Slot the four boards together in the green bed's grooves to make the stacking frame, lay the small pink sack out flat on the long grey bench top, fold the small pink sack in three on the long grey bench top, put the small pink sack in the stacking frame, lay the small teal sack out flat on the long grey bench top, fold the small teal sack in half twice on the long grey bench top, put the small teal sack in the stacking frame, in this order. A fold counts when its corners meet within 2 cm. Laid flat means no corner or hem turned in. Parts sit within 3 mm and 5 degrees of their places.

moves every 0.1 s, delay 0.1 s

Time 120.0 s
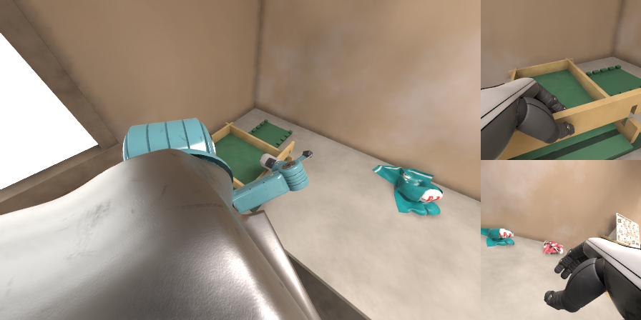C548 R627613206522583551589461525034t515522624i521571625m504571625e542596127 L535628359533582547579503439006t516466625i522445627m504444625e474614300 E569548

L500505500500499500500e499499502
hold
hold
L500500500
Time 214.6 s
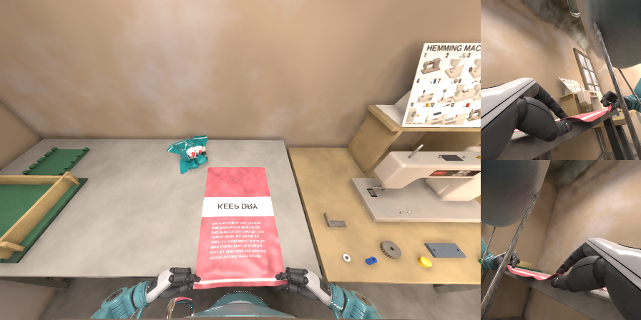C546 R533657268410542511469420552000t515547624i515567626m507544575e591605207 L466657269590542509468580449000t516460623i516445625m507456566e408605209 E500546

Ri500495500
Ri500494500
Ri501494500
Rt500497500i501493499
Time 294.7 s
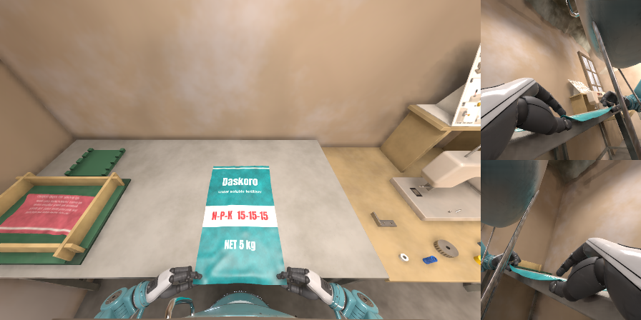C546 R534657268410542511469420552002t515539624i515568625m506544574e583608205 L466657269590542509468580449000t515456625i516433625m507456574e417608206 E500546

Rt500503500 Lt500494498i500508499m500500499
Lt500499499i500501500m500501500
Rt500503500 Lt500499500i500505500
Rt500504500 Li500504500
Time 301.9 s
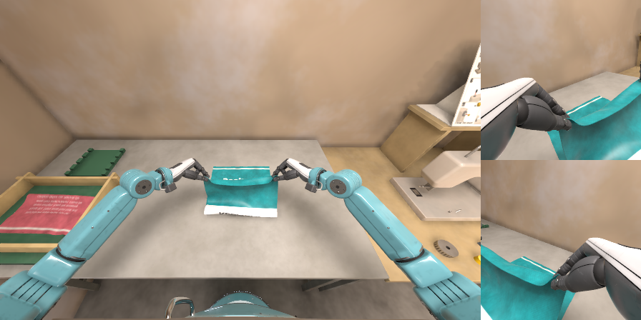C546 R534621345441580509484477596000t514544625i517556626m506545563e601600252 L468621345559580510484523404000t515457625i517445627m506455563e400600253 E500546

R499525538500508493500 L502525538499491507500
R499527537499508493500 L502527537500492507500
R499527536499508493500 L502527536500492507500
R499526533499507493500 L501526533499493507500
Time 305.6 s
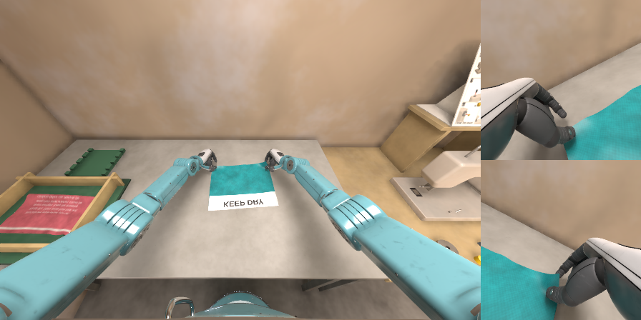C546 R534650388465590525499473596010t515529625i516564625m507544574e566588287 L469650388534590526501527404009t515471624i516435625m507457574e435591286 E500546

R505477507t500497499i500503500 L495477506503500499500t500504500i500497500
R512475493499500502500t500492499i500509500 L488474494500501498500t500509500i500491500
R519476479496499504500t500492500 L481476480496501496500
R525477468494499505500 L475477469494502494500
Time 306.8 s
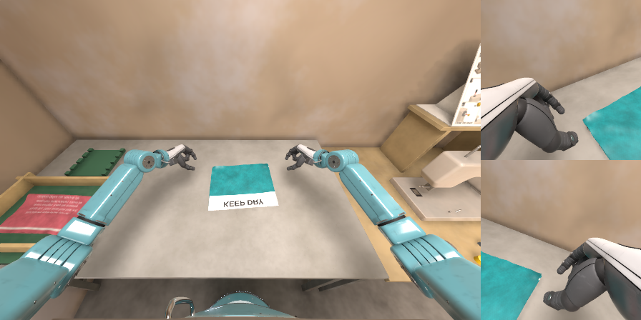C546 R553626368453587514500485599023t515521625i516573625m507544574e596595268 L450627368547587514500516401022t515479624i516427625m507457574e406596268 E500546

hold
R492502497499499500500 L502502500499500500500
R483504492498499500500 L504504501498501501500
R470506486497499500500 L508506502497501502500
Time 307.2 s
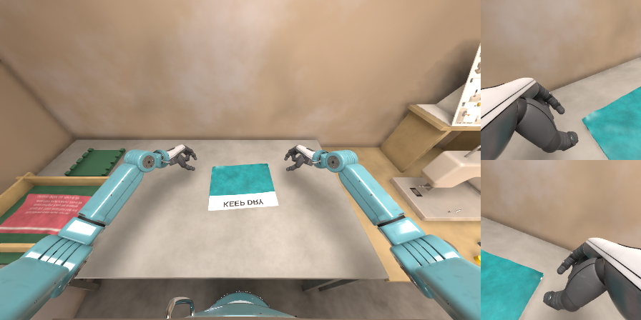C546 R551627367452587512499486599023t515521625i516573625m507544574e596595268 L451627368547587513500515401022t515479624i516427625m507457574e406596268 E500546

R461508481497499500500 L511508502496502502500
R456509478497498500500 L512509502495502502500
R455510477496498500500e483511495 L511509502495502503500
R455510478496499501500e481511496 L512509502496501503500
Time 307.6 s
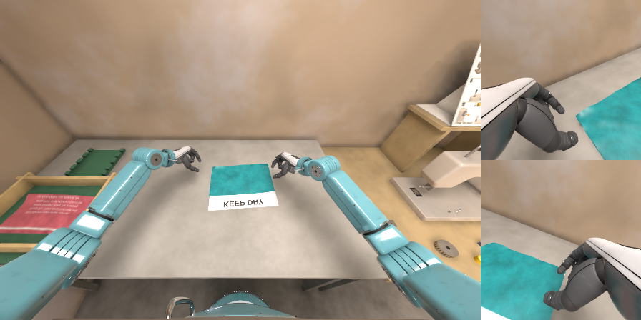C546 R535630359452588508498490599023t515521625i516573625m507544574e590600266 L455631368545589506497508400022t515479624i516427625m507457574e410595272 E500546

R455510478496499501500 L512509502496501503500
R454510478496498500500 L512509502495502503500
R454510478496498500500 L512509502495502503500
R454510478496498500500 L512510502495502503500
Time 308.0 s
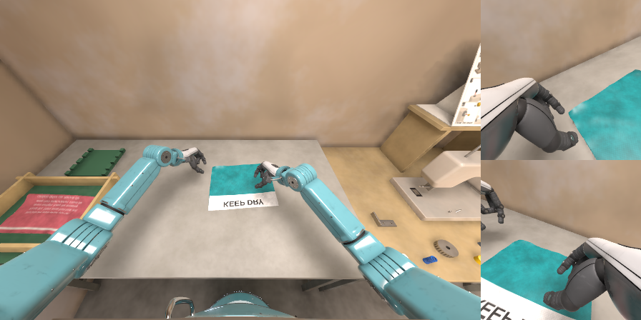C546 R515635349452588501496496600023t515521625i516573625m507544574e581604264 L460634369541591499494501400022t515479624i516427625m507457574e414594276 E500546

R455509478496498500500e478505499 L512509502496502503500
R455510478496498500500e486499506 L512509502496501502500
R455510478496498500500e487498508 L512510502495501502500
R456509478496499501500e479501503 L512509502495502503500
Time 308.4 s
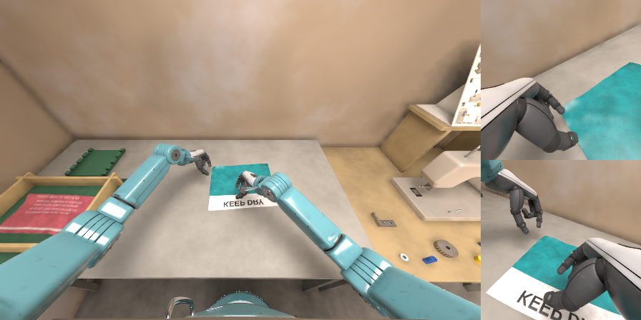C546 R496639339452587495493502600023t515521625i516573625m507544574e572607264 L465639369538592492492494400022t515479624i516427625m507457574e420592280 E500546

R458509479496499501500 L511508502496502503500
R464508482497499500500 L509507502497501502500
R471507486498499500500 L508506501497501502500
R480504490499499500500 L505504501
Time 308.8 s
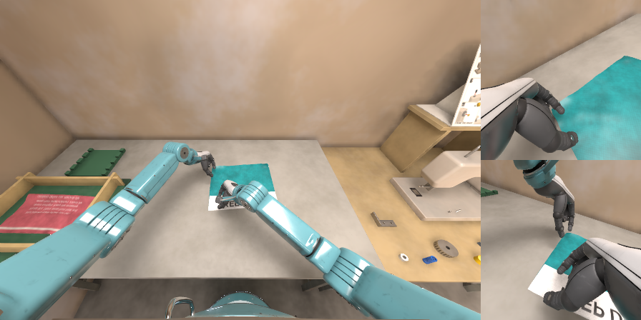C546 R479643331451587490492507599023t515521625i516573625m507544574e562607264 L469642370534593486490488401022t515479624i516427625m507457574e425590285 E500546

R488502494499499500500 L504503500
R495501497
L500500500499500500500
R500500500
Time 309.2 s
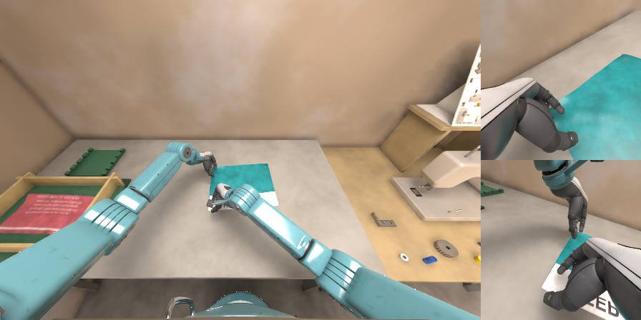C546 R475643329452587489491508599023t515521625i516573625m507544574e557608263 L471643370533593484490487401022t515479624i516427625m507457574e427590286 E500546

hold
R500501500 L500501500
R500504500 L500504500
R500509500 L500509500
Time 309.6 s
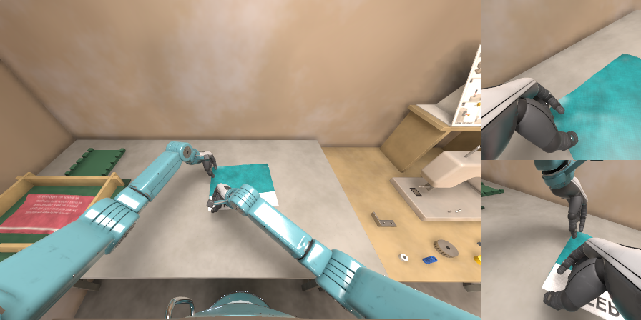C546 R475644329452587489491508599023t515521625i516573625m507544574e557608263 L470643370533593484490486401022t515479624i516427625m507457574e427589286 E500546

R500516500 L500516500
R500520500 L501520500
R500518500 L501519500
R500515500 L500515500
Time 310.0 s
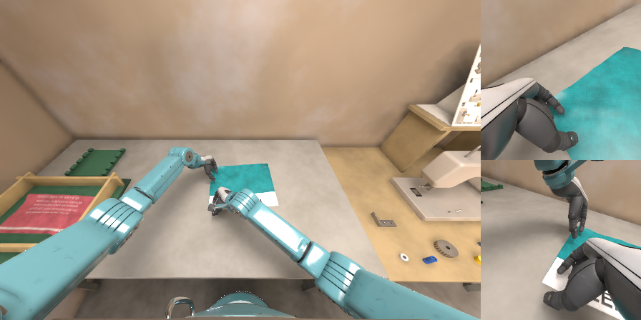C546 R475651329452587488491508599023t515521625i516573625m507544574e556608262 L471650370533593483490486402022t515479624i516427625m507457574e430590286 E500546

R500511500 L500510500
R500507500 L499506500
R500505499 L494504499
R498505498i499501501 L487504497i499499500
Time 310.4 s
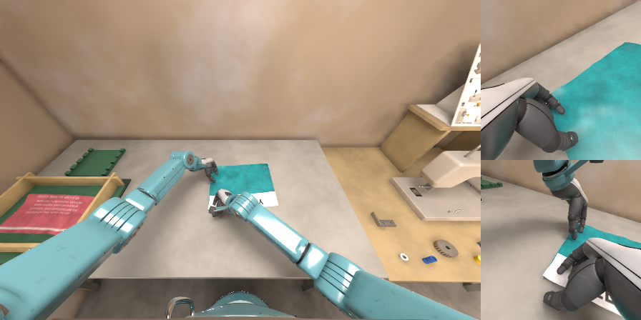C546 R475654329451587489490507599022t515521625i516572625m507544574e556608262 L471653370533593484490487401022t515479624i516427625m507457574e432590287 E500546

R496505497 L477503495
R494505496i499502501 L469503492
R494505495498500500500 L465503490
R494505495i499503501 L465504487499500499500i499499501
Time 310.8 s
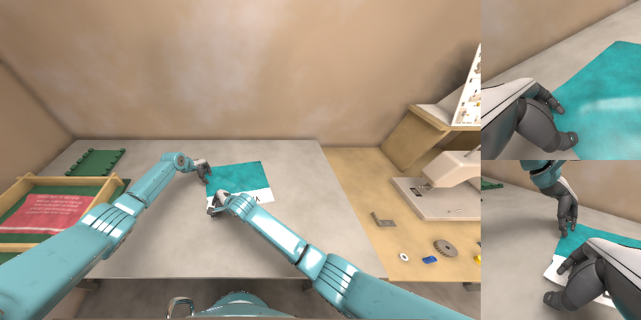C546 R473653329451586490491507599022t515521625i515572625m507544574e555608262 L461653368533593485490487401022t515479624i516427625m507457574e426591284 E500546

R495505494 L466503484
R495505493499500500500 L467504482499500499500
R494506492 L469504479499500498500i499499500
R494506491498500500500i499501500 L470504477498500497500
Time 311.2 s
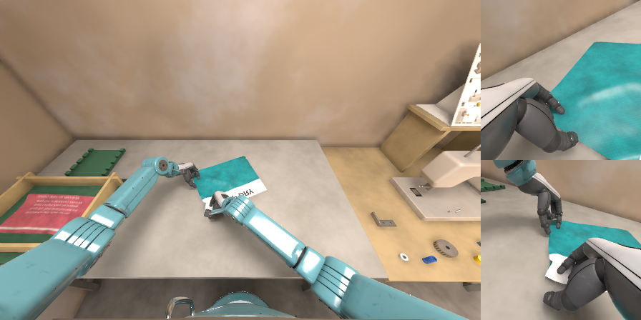C546 R471653327450586490491506599023t515521625i515574626m507544574e553609260 L448653362535592485489488401023t515480624i515427626m507457574e415594277 E500546

R495506490498500500500 L472504475498499497500
R496506490498500501500 L474504473498499497500i499500500
R496506489i499498500 L476504471498500497500e474501474
R497506488 L477504469498500497500
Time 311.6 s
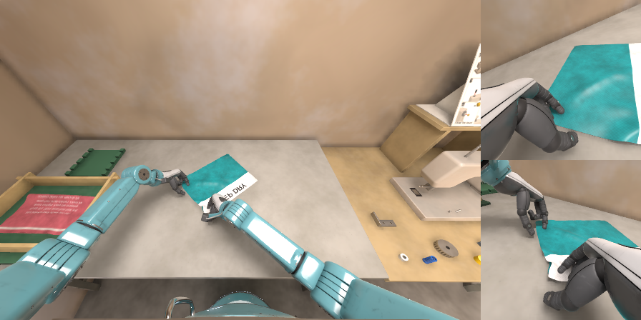C546 R469653324448585490491506599024t515521625i515576626m507544574e553610258 L437653352540591485490488401023t515480624i515426626m507457574e405596267 E500546

R497506488498500500500i500497500e502502496 L479505468498500497500i499501500
R498506488i500496499 L482505467498500496500
R498506487498499500500 L484505466497500496500
R498506487497499500500i499496499 L485505465497500496500i499502499
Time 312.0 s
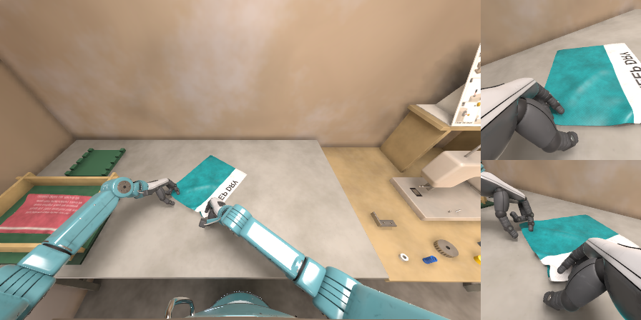C546 R467653319447584490491506599024t515521625i515574626m507544574e553611256 L429653340545588485490489401023t515480624i515425626m507457574e395596255 E500546

R499505487498499500500 L487505464497500496500
R500505487498499500500 L489505464498500496500
R500505486498498501500 L491504464498502496500
R500505486498497501500 L492504464498503496500
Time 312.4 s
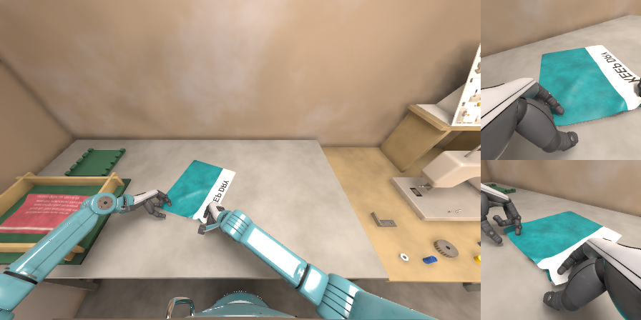C546 R467653314446584489489507599023t515521625i515573625m507544574e554612253 L424653326550585485489488401022t515480624i515427625m507457574e389594242 E500546

R501505486498497500500 L494504464497504497500
R501505487498497500500 L495504465497504497500i500501501
R501505489498497500500 L497504472498504497500
R501505492499497500500i500499501 L498504480
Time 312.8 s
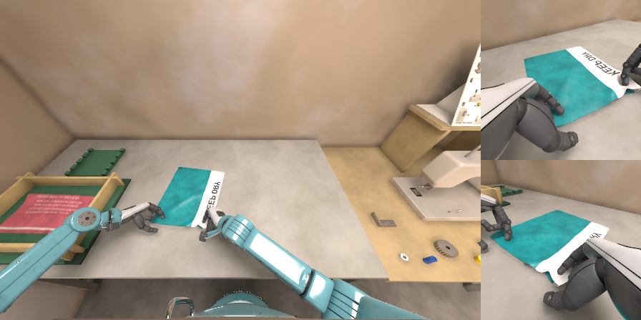C546 R467653310445583486485507599023t515521625i515572625m507544574e557613250 L422653314552583482485488402023t515480624i515427625m507457574e384590231 E500546

L499504488
Ri500500501 L500504494498501500500
R500505498498500499500i499500500
hold
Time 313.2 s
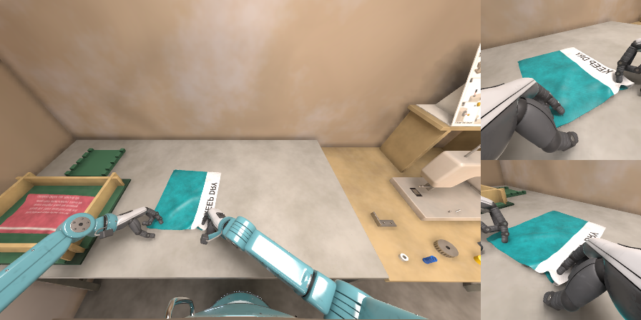C546 R467653308445582485483506598023t515521625i515572626m507544574e558613250 L421653309554582481483488402023t515480624i515427626m507457574e383589228 E500546

R500504498
R500500498 L500499498
R501493499499500499500i499500500 L500492498
R502481500500500500500 L502481500500500500500
R506472502 L505473501501500500500
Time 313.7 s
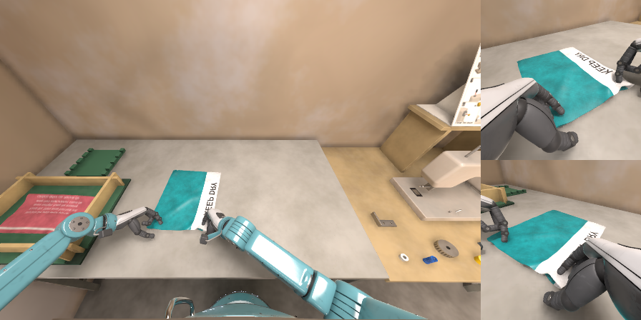C546 R467652308446583484483507598023t515521625i515573626m507544574e558613249 L422652308553582480482487402022t515480624i515427626m507457574e382588227 E500546

R520476501i501500500 L516476500501500500500
R535484501500500500500e533499500 L528484500
R546491500e543497497 L537491500501500500500
R550493500e546494495 L540493500
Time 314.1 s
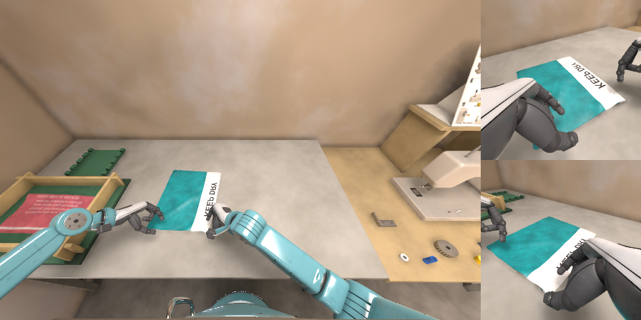C546 R475643308445582485483507598023t515521625i515573626m507544574e566613250 L428643308553582481483489402022t515480624i515428626m507457574e380585227 E500546

R551495499 L541494500501500499500
R552495500 L541495499
R552495500499500500500 L542495499
R552495500 L542495499501500500500
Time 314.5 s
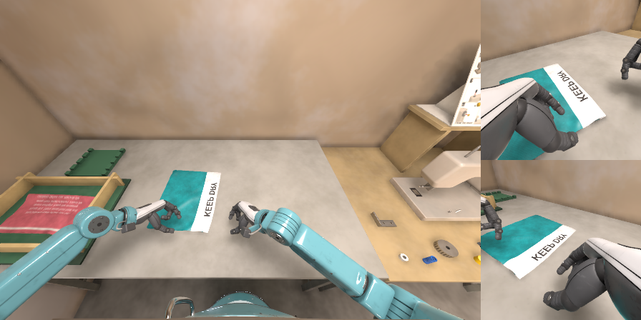C546 R494640308445582485483506598023t515521625i515573626m507544574e585610247 L443640308554582482482490402022t515480624i515428626m507457574e384590228 E500546

R550495500 L541495500
R548495500499500499500 L539495500501500500500
R542495500 L533496500501500500500
R534497500 L526496499
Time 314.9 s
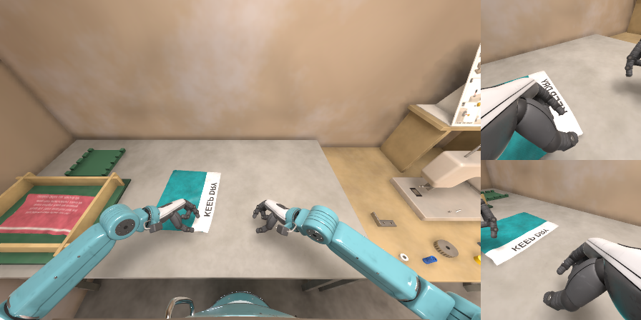C546 R515638308445582485483507598023t515521625i515573626m507544574e603601243 L461638308554583483482491402022t515480624i515428626m507457574e393599231 E500546

R523498500 L518497499
R513499500 L511498500
R506500500 L505500500
hold
